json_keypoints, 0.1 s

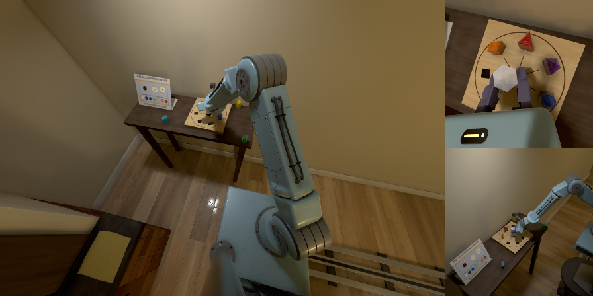R 604 405 89, 63 32 -71, 46 -89 1, 31. Camera 5 200 699, 48 11 -87, 23 -97 0
{"arm": {"points": [528.9, 366.9, 174.4, 592.8, 427.6, 89.1, 615.9, 382.4, 89.3]}}

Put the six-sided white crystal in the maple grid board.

{"arm": {"points": [527.2, 366.5, 169.6, 593.9, 423.3, 85.0, 612.8, 386.2, 85.3]}}
